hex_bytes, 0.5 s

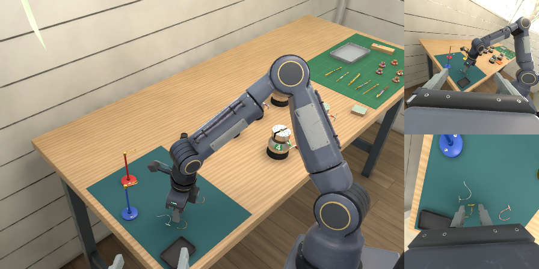R -48 851 686, -10 99 3, 31 1 95, 31. L -78 596 375, 9 28 96, 97 -23 -2, 110. Camera 880, 1 63 77, 100 -2 0

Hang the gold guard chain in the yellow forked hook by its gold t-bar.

8147FF8CF7EF6DD7FCB6F800801801800800800000
